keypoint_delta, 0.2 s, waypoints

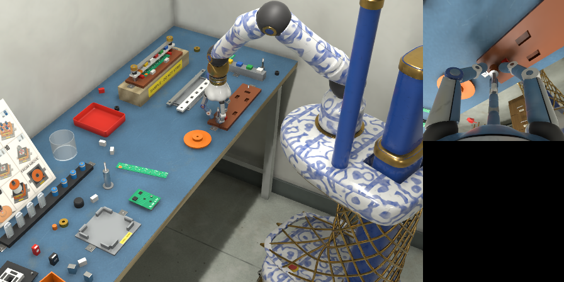R 25 1239 1612, 0 100 -1, 98 -1 -19, 26, tips 0 -21 146, 18 10 146, -18 11 147. Base. Camera 1275, 0 64 77, 100 0 0

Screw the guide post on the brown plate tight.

R500498500495500501504500499t500499499i501502500m500500500 B500500500
